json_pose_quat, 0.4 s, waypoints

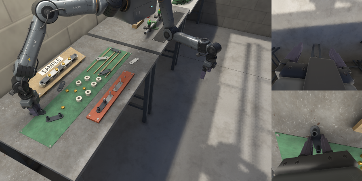R -20 -804 866, 6 2 -100, -62 78 -2, 30. L 526 186 823, 0 0 -100, 0 -100 0, 94. Base. Camera 831 -975 1726, -45 54 -71, 76 65 2
{"right": {"position": [-0.020, -0.804, 0.866], "rotation": [0.030, -0.330, 0.944, -0.002], "gripper": 0.030}, "left": {"position": [0.526, 0.186, 0.823], "rotation": [0.000, -1.000, 0.000, 0.000], "gripper": 0.094}, "base": [0.000, 0.000, 0.000]}

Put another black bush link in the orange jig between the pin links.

{"right": {"position": [-0.001, -0.771, 0.890], "rotation": [0.026, -0.366, 0.930, -0.003], "gripper": 0.000}, "left": {"position": [0.526, 0.185, 0.824]}}
